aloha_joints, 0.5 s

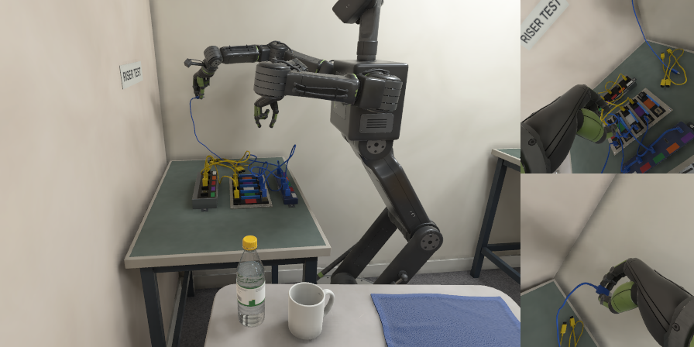R joints 112 38 -112 70 60 -89 90, 637 -398 331, 9 -18 -98, 48 -86 20, 12, tips 15 33 124, 24 61 125, 7 61 125, -10 43 56, -22 42 51. L joints 98 7 -86 122 62 -100 106, 358 -68 267, 1 -3 -100, -99 10 -1, 16, tips 15 -25 124, 15 -69 126, 6 -44 74, -10 -40 66, -22 -39 60. Torso joints 456. Base. Camera 427 1213 553, -4 -94 -35, -100 4 -1
[1.705, 0.128, -1.507, 2.124, 1.084, -1.746, 1.846, 0.17, 0.015, -0.025, 0.124, 0.015, -0.069, 0.126, 0.006, -0.044, 0.074, -0.010, -0.040, 0.066, -0.022, -0.039, 0.060, 1.954, 0.660, -1.961, 1.215, 1.050, -1.548, 1.576, 0.13, 0.015, 0.033, 0.124, 0.024, 0.061, 0.125, 0.007, 0.061, 0.125, -0.010, 0.043, 0.056, -0.022, 0.042, 0.051, 0.456, 0.000, 0.000, 0.000]

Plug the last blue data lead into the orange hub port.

[1.703, 0.129, -1.510, 2.115, 1.081, -1.741, 1.839, 0.17, 0.015, -0.025, 0.124, 0.015, -0.069, 0.125, 0.006, -0.044, 0.074, -0.010, -0.040, 0.065, -0.021, -0.039, 0.060, 1.947, 0.654, -1.961, 1.199, 1.051, -1.541, 1.570, 0.00, 0.016, 0.048, 0.119, 0.022, 0.054, 0.123, 0.006, 0.054, 0.122, -0.011, 0.043, 0.056, -0.022, 0.042, 0.051, 0.456, 0.000, 0.000, 0.000]
